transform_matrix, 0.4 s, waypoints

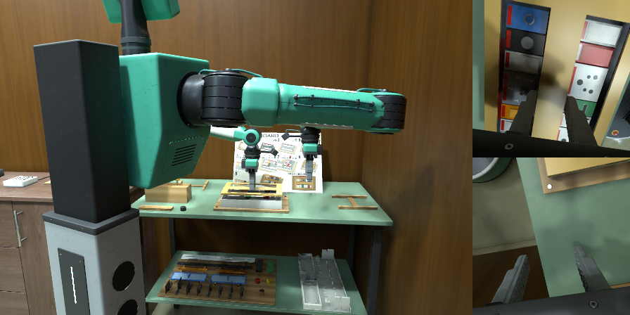R 583 -308 157, -1 0 -100, 94 35 -1, 56. L 590 -70 81, 0 1 -100, -94 -35 0, 34. Base. Camera -572 -627 459, 86 47 -20, 47 -88 -2
right matrix: -0.348 0.937 -0.010 0.583 0.937 0.348 0.002 -0.308 0.005 -0.008 -1.000 0.157; gripper: 0.056
left matrix: 0.350 -0.937 -0.004 0.590 -0.937 -0.350 0.006 -0.070 -0.007 0.001 -1.000 0.081; gripper: 0.034
base: 0.000 0.000 0.000

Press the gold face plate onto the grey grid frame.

right matrix: -0.349 0.937 -0.009 0.582 0.937 0.349 0.001 -0.307 0.004 -0.008 -1.000 0.157
left matrix: 0.342 -0.940 -0.005 0.591 -0.940 -0.342 0.007 -0.069 -0.008 0.002 -1.000 0.076; gripper: 0.018
